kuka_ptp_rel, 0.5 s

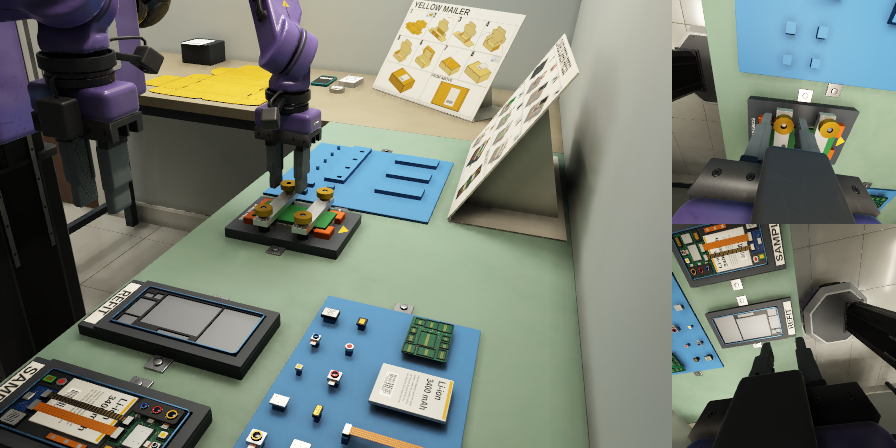R joints 146 71 42 131 74 102 -70, 380 -268 157, 0 0 -100, -100 0 0, 33. L joints 139 -4 27 105 -12 -45 140, 457 68 56, 0 0 -100, 100 -7 0, 35. Torso joints 698. Base. Camera 785 -702 411, -27 85 -46, 95 32 4

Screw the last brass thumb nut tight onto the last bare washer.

R: PTP_REL {A1 0.02, A2 0.05, A3 -0.03, A4 0.00, A5 -0.03, A6 0.01, A7 -0.04}
L: PTP_REL {A1 0.02, A2 -0.40, A3 -0.17, A4 -0.26, A5 0.94, A6 -0.19, A7 2.34}
L: GRIP(0.0)
